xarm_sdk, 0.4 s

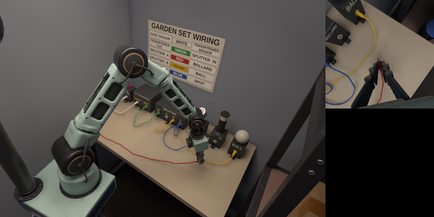R 410 -375 79, 15 -20 -97, -79 -61 0, 13. Base. Camera -257 -420 857, 74 29 -60, 40 -91 6
arm.set_servo_cartesian([409.6, -375.4, 79.0, 179.7, -14.5, -52.0])
arm.set_gripper_position(77)
base.move(0.0, 0.0, 0.0)

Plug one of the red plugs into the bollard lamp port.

arm.set_servo_cartesian([468.1, -385.3, 78.6, 180.0, -15.2, -34.5])
arm.set_gripper_position(0)
base.move(-0.1, 0.0, 0.0)
